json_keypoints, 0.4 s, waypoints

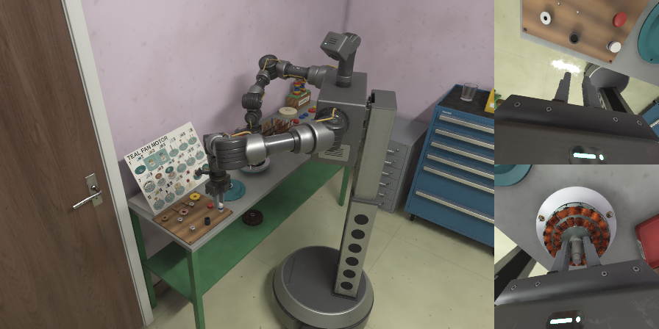R 461 -167 92, 0 0 -100, 72 -69 0, 26. L 473 330 134, -1 0 -100, -30 -95 0, 23. Base. Camera 30 1464 1121, 23 -80 -55, -96 -27 0
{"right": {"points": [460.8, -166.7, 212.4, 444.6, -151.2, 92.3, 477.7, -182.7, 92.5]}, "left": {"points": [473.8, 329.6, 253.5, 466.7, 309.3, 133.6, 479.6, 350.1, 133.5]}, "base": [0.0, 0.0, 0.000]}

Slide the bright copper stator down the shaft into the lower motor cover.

{"right": {"points": [459.9, -167.3, 184.9, 447.2, -155.2, 64.9, 472.6, -179.4, 64.9]}, "left": {"points": [474.6, 329.7, 253.2, 467.4, 309.4, 133.2, 480.2, 350.2, 133.2]}, "base": [-0.1, 0.0, 0.000]}
